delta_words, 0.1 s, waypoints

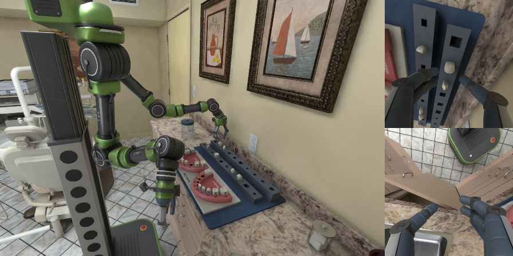R -79 503 447, 0 100 0, 12 0 99, 41, tips 0 -29 146, 12 28 146, -12 28 147. L 199 519 1119, 2 98 -19, 87 7 48, 40, tips 0 29 145, 12 -28 147, -12 -28 146. Base. Camera 634, 0 37 93, 100 -1 0

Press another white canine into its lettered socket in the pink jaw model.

R right 0 tipaway 0t500501500i500500500m500500499 L down 34 cw 1 close 14t500492500i500508500m500507500 B500500500
